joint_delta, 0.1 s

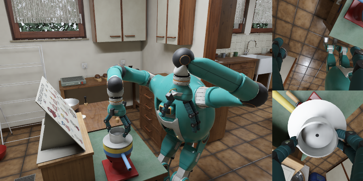R joints 136 25 -92 58 117 -88 -59, 552 70 224, 1 2 -100, -48 88 1, 70, tips 0 -46 146, 12 41 146, -12 42 147. L joints 132 91 -72 97 -64 115 -43, 441 337 356, 0 -1 -100, 9 -100 1, 126, tips 0 75 145, 12 -74 147, -12 -74 147. Torso joints 401. Base. Camera 941 727 685, -58 -75 -32, -79 61 -1

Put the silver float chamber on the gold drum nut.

R497501500504498503502485t500519498i500485498m500484498
